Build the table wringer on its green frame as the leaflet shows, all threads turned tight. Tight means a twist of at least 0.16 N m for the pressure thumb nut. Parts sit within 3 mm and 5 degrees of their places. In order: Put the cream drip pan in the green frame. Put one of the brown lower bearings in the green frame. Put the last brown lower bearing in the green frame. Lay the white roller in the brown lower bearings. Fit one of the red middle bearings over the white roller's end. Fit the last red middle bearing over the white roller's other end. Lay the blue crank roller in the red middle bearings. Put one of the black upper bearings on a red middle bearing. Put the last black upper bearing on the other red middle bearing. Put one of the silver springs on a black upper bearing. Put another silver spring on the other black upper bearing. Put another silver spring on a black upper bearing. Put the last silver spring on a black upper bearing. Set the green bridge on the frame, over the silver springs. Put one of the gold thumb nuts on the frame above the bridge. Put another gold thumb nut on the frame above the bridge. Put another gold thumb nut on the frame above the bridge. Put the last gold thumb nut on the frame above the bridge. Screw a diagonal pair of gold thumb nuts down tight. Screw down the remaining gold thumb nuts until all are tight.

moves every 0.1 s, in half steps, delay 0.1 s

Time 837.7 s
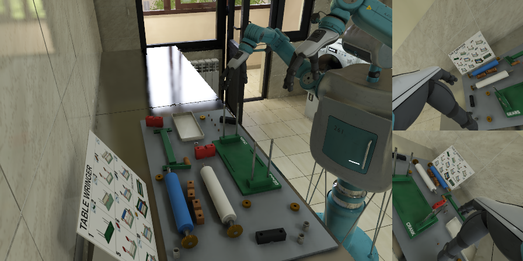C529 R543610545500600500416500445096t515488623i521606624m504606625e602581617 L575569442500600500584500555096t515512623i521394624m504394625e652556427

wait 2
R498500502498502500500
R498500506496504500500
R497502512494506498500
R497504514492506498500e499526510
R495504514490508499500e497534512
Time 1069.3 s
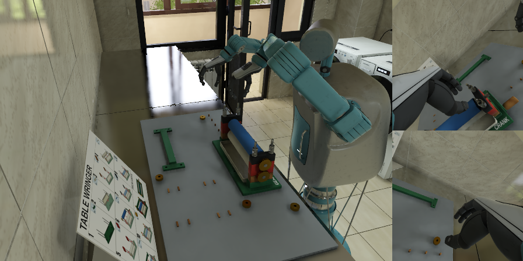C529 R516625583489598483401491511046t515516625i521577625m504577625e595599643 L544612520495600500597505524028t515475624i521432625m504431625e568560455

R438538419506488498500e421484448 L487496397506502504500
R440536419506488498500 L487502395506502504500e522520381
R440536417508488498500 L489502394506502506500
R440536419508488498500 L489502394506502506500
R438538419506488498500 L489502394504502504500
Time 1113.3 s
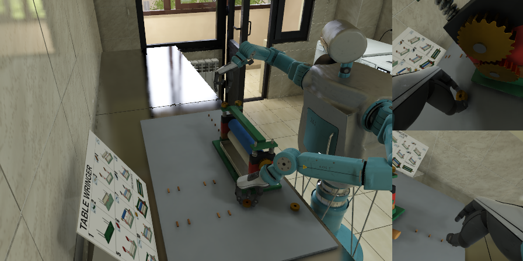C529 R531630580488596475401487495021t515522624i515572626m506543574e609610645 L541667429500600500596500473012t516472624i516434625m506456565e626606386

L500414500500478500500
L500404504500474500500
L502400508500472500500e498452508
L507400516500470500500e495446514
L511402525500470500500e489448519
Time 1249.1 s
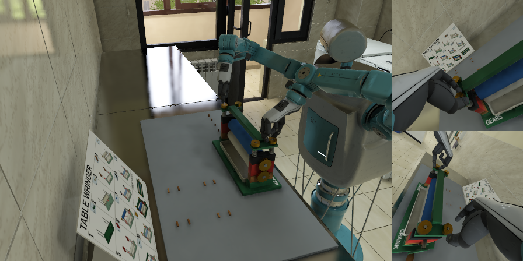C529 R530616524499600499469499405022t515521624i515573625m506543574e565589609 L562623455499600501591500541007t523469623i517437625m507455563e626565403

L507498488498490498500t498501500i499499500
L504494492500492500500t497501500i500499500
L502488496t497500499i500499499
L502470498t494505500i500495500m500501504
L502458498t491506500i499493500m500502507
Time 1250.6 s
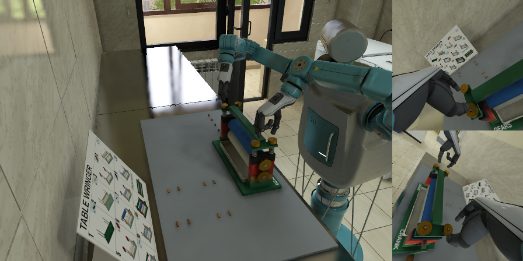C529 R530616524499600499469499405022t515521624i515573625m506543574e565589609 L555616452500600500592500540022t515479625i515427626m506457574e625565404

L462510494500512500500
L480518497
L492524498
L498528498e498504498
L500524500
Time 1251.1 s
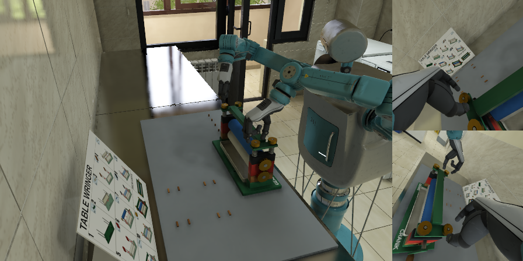C529 R530616524499600499469499405022t515521624i515573625m506543574e565589609 L548620451501600500594500533022t515479625i515427626m506457574e620569404

L500512502
hold
L500502500
Lt500497500i500504500
Lt500491500i501510500
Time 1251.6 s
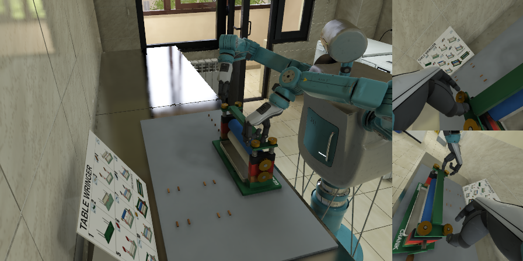C529 R530616524499600499469499405022t515521624i515573625m506543574e565589609 L548623451500600500594500533021t515479625i515427626m506457574e620569404

Lt500496499i501504499
Lt501486496i502513496m500500498
Lt502475492i503522492m500500497
Lt503468488i504529488m500500497
Lm500500497
Lt503474491i502522492m500500497
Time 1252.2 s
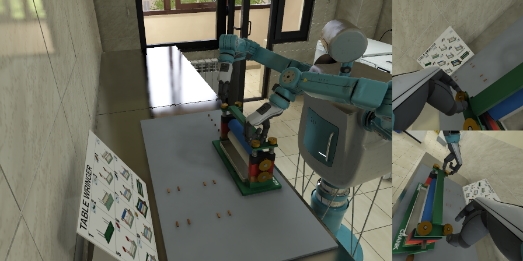C529 R530616524499600499469499405022t515521624i515573625m506543574e565589609 L548623451500600500594500533011t515473624i517436624m506457571e620569404

L500498500t502481494i500516495m500500497
Lt502482495i501515495m500500497
Lt503481494i503516494m500500497
L500498498500502500500t504476492i504521492m500500497
L500498498500516500500t504473490i504524490m500500497
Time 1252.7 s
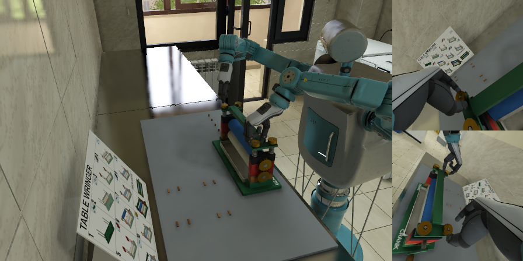C529 R530616524499600499469499405022t515521624i515573625m506543574e565589609 L548623451500600500594500533012t515473624i516436625m506457567e620569404

L498498498500530500500t504470489i504527489
L498498498500536500500t503471489i504526489m500499498
L500498498500538500500t502470488
L500498500500538500500t501468487i505527488m500499499
L498498500500538500500t499469488i505528488
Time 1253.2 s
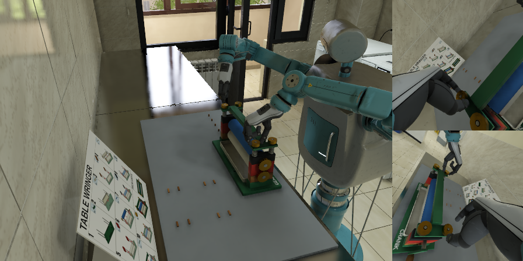C529 R530616524499600499469499405022t515521624i515573625m506543574e565589609 L548623450500600499600500506011t520472624i515436624m506456563e623574399

L498498500500538500500t497469488e511516483
L498498500500538500500
L498498500500528500500t493470488
L500498500502520500500
L500498502502516500500
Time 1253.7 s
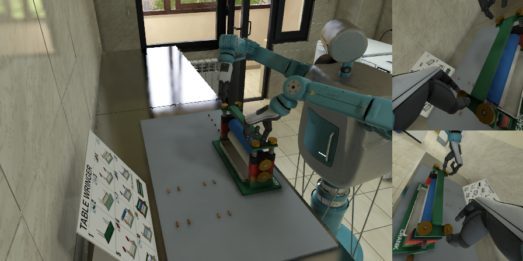C529 R530616524499600499469499405022t515521624i515573625m506543574e565589609 L548623450500600499597500477010t524471624i515436625m506455563e625578395

L500500502500514500500t490471488i505529487
L500500500500514500500
L498498500500514500500
L498498502500514500500t489470488
L500500502500514500500
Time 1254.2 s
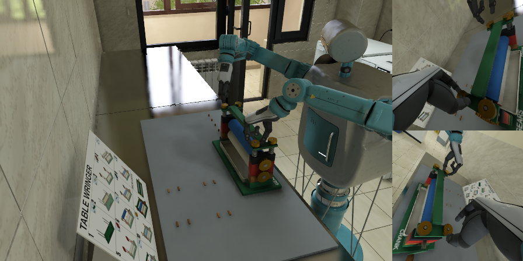C529 R530616524499600499469499405022t515521624i515573625m506543574e565589609 L548623450500600499594500465011t524471624i517436625m506455563e625581393

L498500494500494500500
L495500488500488500500
Li501525488
hold
hold
L491500484500496500500t497485495i499514495
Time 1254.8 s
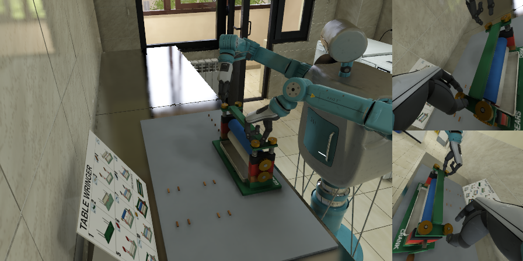C529 R530616524499600499469499405022t515521624i515573625m506543574e565589609 L549623452500600500594500466008t518470624i521439624m506455563e625581393

L489500483498492500500t499500500i499500500
L491500482498490500500t499501500i499499500
L493500484498490500500t498500500i499498500
L497496490500492500500t498499499i499499500
L498488496t498499499i500499500
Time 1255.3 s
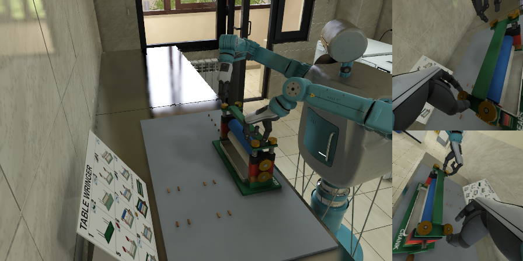C529 R530616524499600499469499405022t515521624i515573625m506543574e565589609 L547623450500600499596500471016t520476625i521435625m506455563e625580394

L498470498t497503499i499494500m500501504
L500460500t496503499i496492500m500502507
L502472500t497503500i496495500m500502507
L502490502i496499500m500500506
L500498500m500499504
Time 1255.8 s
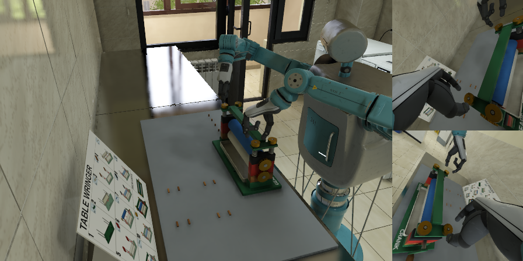C529 R530616524499600499469499405022t515521624i515573625m506543574e565589609 L547616449500600500596500473021t516479624i517428625m506457569e625578395

Li499500500m500499503
L500500500i500499500
L502502502500492500500t500496500i500503500
L506502502500484500500t500499500i500501500m500500501
L510500503500474500500t500494499i500506499m500500499e508478508
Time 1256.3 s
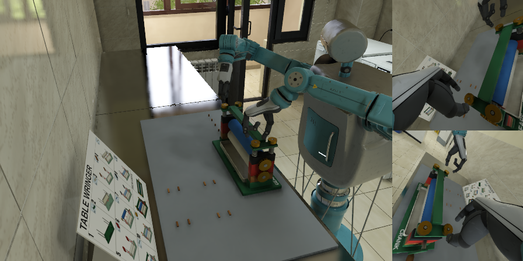C529 R530616524499600499469499405022t515521624i515573625m506543574e565589609 L548616449500600500597500475021t515479624i515428625m506457574e625578395

L514498505500468500500t500501500i500499500m500500501
L516500505500464500500
L516502505500462500500m500500501
L516500505500462500500
L516498505500462500500
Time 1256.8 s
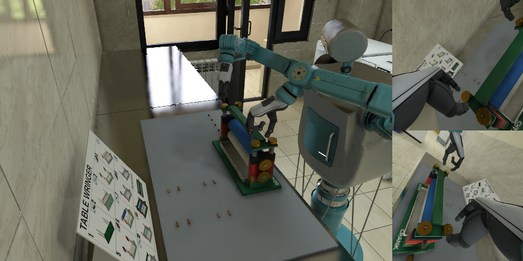C529 R530616524499600499469499405022t515521624i515573625m506543574e565589609 L551616450500600500600500504020t515478624i516429625m506457574e626572398

L516500505500462500500
L516500505500462498500e495470526
L516500505500462498500e496468530
L516500505500462500500
L516500505500460500500
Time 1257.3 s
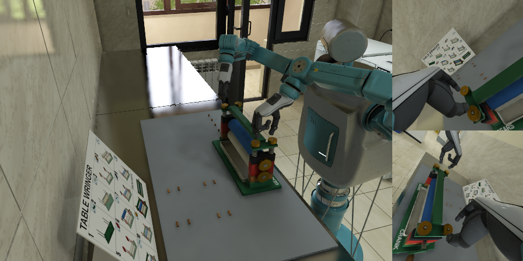C529 R530616524499600500469499405022t515521624i515573625m506543574e565589609 L556616452500600500592500538020t515478624i516429625m506457574e625565404

L516500505500460500500
L516500505500462500500
L516500505500462500500
L514500505500462500500
L512502505500464500500
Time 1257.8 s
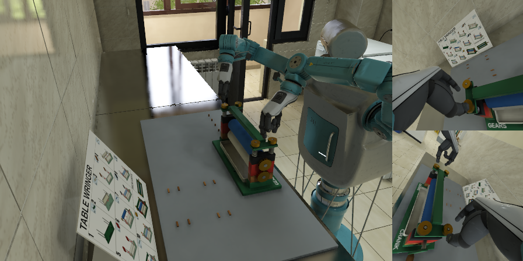C529 R530616524499600499469499405022t515521624i515573625m506543574e565589609 L560616453500600500573500568020t515478624i516429625m506457574e622560411

L510502503500470498500e491484528
L508506502500476498500
L506514502500484500500
L506524502
L504530502
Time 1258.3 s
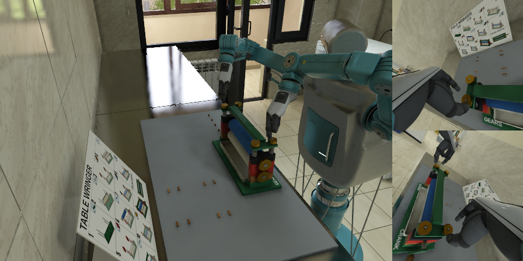C529 R530616524499600499469499405022t515521624i515573625m506543574e565589609 L563617454500600500553500585020t515478624i516429625m506457574e619557417

L502530500
L500518500
L500506500
hold
Lt500495500i500504500
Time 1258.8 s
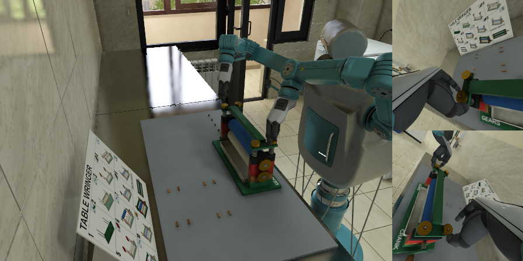C529 R530616524499600499469499405022t515521624i515573625m506543574e565589609 L563623454500600500553500585020t515478624i516429625m506457574e618558417

Lt500490500i500510500
Lt500496500i500503500
Lt501487497i502512497m500500497
Lt502476491i503522491
Lt503470488i504529488m500500497
Lm500500497
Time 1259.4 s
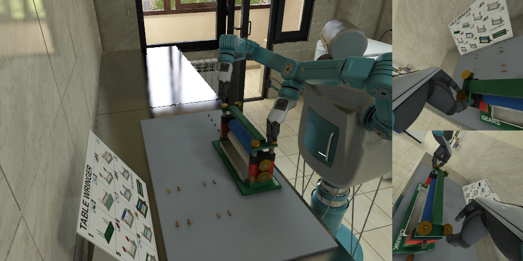C529 R530616524499600499469499405022t515521624i515573625m506543574e565589609 L563623454500600500553500585011t516472624i515435625m506457572e618559417

Lt503469488i504529488m500500497
Li501529487m500500497
Lm500500497
Lm500500497
L498498500500508500500
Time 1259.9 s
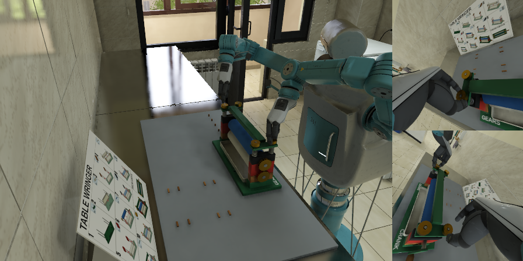C529 R530616524499600499469499405022t515521624i515573625m506543574e565589609 L563623454500600500553500585010t516471624i517435625m506456567e618558417

L498500500500522500500m500500497
L500500500500534500500
L500498500500540500500
L498500500500540500500m500499499
L498500500500540502500e524512467
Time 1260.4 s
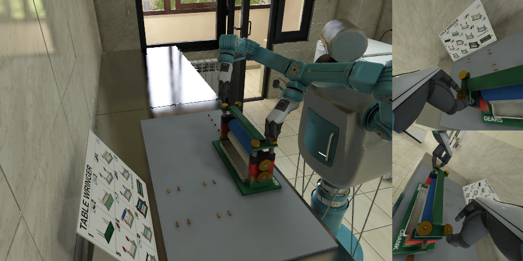C529 R530616523499600499469499405022t515521624i515573625m506543574e565589609 L564623454501600500572500570010t520471624i516435625m506456564e620560412

L498498500500534502500
L498500502500524500500t495469487m500499499
L496500502500518500500
L496498502502516500500t492470487
L498500502502514500500
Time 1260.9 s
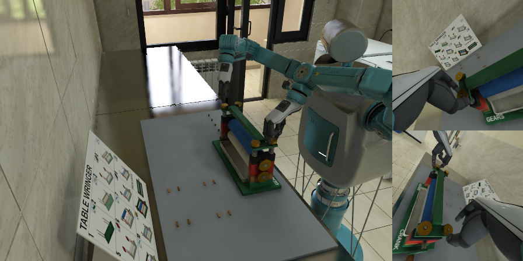C529 R530616524499600499469499405022t515521624i515573625m506543574e565589609 L564623453500600499586500552011t523471624i515435625m506455562e624563406

L498500502500514500500
L498498502500516500500
L498500502500516500500t490470487i505530487
L500500500500498500500
hold
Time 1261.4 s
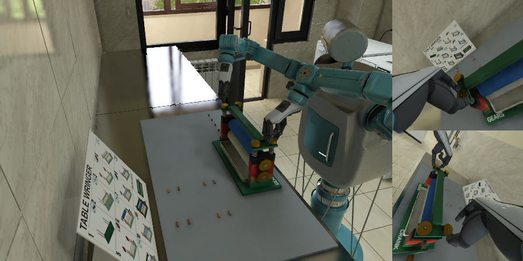C529 R530616523499600500469499405022t515521624i515573625m506543574e565589609 L564623453500600500590500543011t524470624i515435625m506455562e626565403

Lt488470487
hold
hold
L496500504500500500500t493476491i504525490
L496500506500496500500t495491497i501510497
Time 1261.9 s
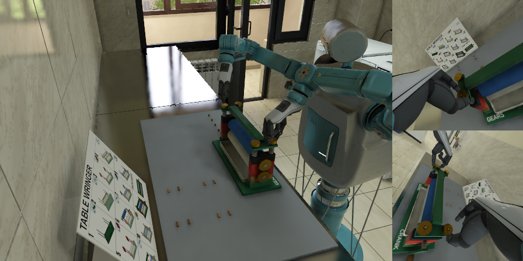C529 R530616524499600499469499405022t515521624i515573625m506543574e565589609 L564623453501600499588500547011t523470624i516434625m506455562e625565404

L496500506500494500500t500501500i500499500
L496498504500494500500
L498494502500496500500t501501500i501499500
L500486500t501501500i500499500
L502470500t500505500i500496500m500500501
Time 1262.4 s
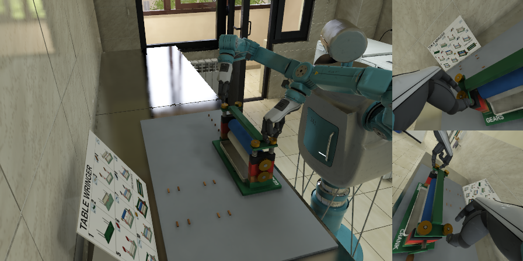C529 R530616524499600499469499405022t515521624i515573625m506543574e565589609 L563622454501600499586500552014t523473624i516432625m506455562e624564406

L502460500t496506500i500495500m500501505
L500470500t494505500i500497500m500502507
Lt494502500m500502508
Lt495501500i499500500m500500506
Lm500500504
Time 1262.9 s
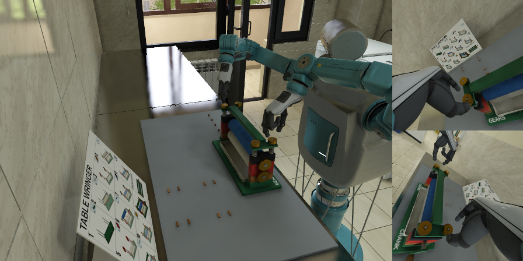C529 R530616524499600499469499405022t515521624i515573625m506543574e565589609 L563616454500600499586500552021t518478624i516428625m506457571e626562406

Lm500500503
Lm500500502
L500500502
hold
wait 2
R503498512t500498500i500501500 L501498490e508512492
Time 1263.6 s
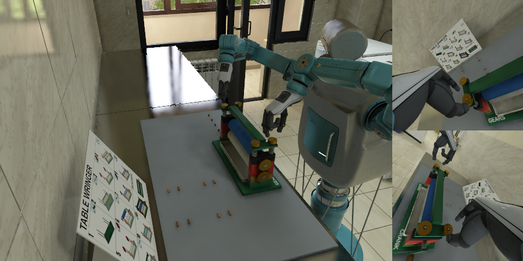C529 R530616524499600499469499405022t515521624i515573625m506543574e565589609 L563616454501600499586500552022t515479624i515427625m506457574e625562407

R505496528500502500500 L507498476
R508500542500508498500 L514506453502500502500
R511502550498516494500 L519512435504502508500e545548436
R511508556497526490500 L526524417507504512500e560578419
R509512556495534490500 L527528406509506514500e580592418
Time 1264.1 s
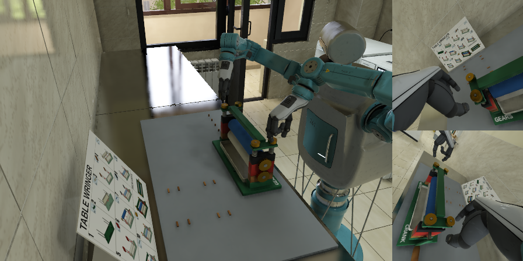C529 R531616532501600499463499407024t515519624i515574625m506543574e569592615 L565617445498600501586501551022t515479624i515427625m506457574e632569398

R509522552495536490500 L527530401509506514500e595598429
R508530546494536490500 L529528402509506514500e603600445
R506540538494536490500 L529528402511506515500
R504548530494536490500 L527528403511506515500
R503552522494536490500 L525528409509504514500
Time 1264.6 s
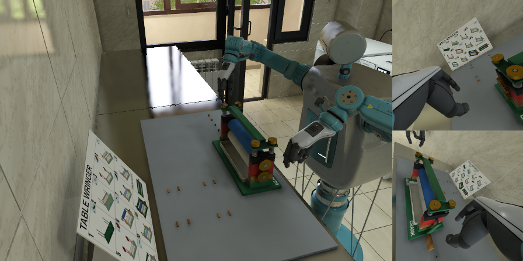C529 R534622544508599492435499424024t515519624i515574625m506543574e578597627 L572624420485598510588508546022t515479624i515427625m506457574e657595381

R503554518492536492500 L522524419507504512500
R503556514492536492500 L517518439
R503558510492536492500 L512512459502500502500
R500558506490536495500 L505508480
R500556502490536495500 L502502492500500500500
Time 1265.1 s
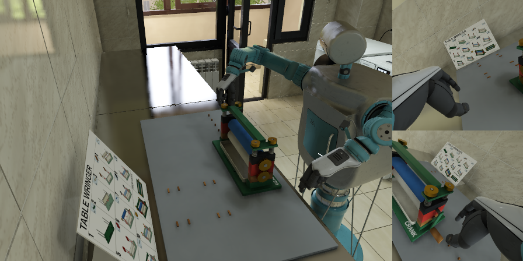C529 R535637548511598481414500449024t515519624i515574625m506543574e585604633 L577630402478596516589513544022t515479624i515427625m506457574e674614381

R500554502490534495500 L500500500
R500550502492530496500
R502544500494518498500
R500536500498508500500
R500522500
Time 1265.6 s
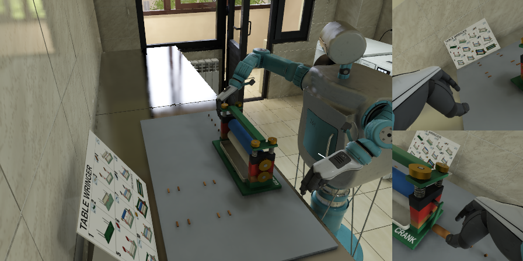C529 R535650548508595471404500474024t515519624i515574625m506543574e587608635 L577630401477596517589513544022t515479624i515427625m506457574e674614381

R500508500
hold
hold
hold
R502516496
R503532490e494502498
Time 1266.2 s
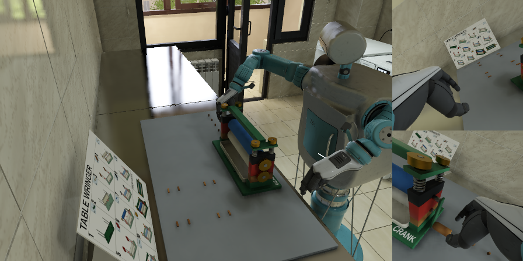C529 R535654548507595470403500475024t515519624i515574625m506543574e587609635 L577630401478596516589513544022t515479624i515427625m506457574e674614381

R503540488e490498495
R503538488e490500495
R499528490e490504495
R494516492e492508496
R490506495e492506494
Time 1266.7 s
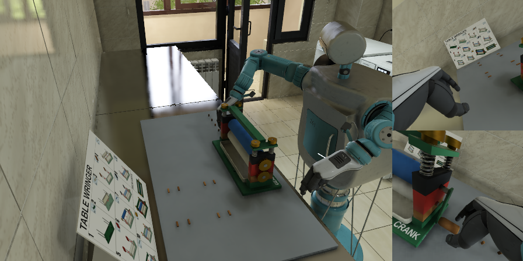C529 R535662545507595470403500475024t515519624i515574625m506543574e584610634 L577630401478596517589513544022t515479624i515427625m506457574e674614381

R488502497e492498494
R486500499
R486500497
R488500497
R488500497
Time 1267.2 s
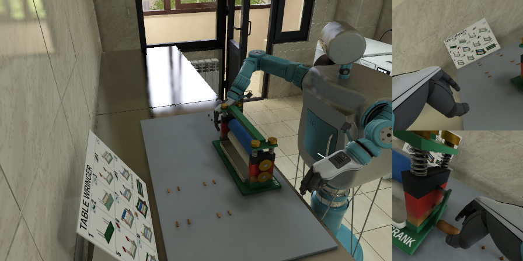C529 R532663544508595470403500475025t515519624i515574625m506543574e582610632 L577630401478596517589513544022t515479624i515427625m506457574e674614381

R486500497
R486500497
Rt501501500
hold
R504500502
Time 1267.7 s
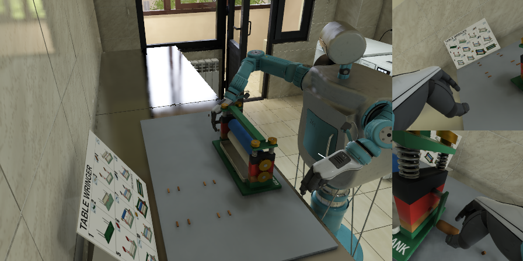C529 R529663544508595470403500475025t515519624i515574625m506543574e580610631 L577630401478596516589513544022t515479624i515427625m506457574e674614381

R508502502
hold
hold
hold
hold
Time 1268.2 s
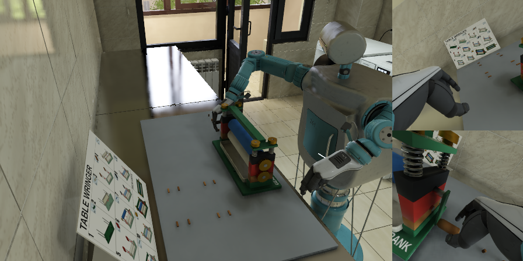C529 R530663544508595470403500475024t515519624i515574625m506543574e581610631 L577630401478596516589513544022t515479624i515427625m506457574e674614381

hold
R498480506
R497458516
R498438530
R498428544
R501428564500506504500
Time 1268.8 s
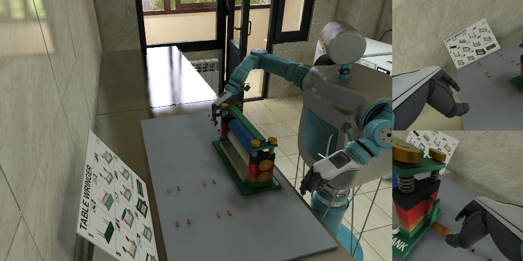C529 R530656547507595470403500475024t515519624i515574625m506543574e584608633 L577630401478596517589513544022t515479624i515427625m506457574e674614381

R506436578503514510500
R508440586505518514500
R508444584505520514500
R508448580505520512500
R508454570505518510500
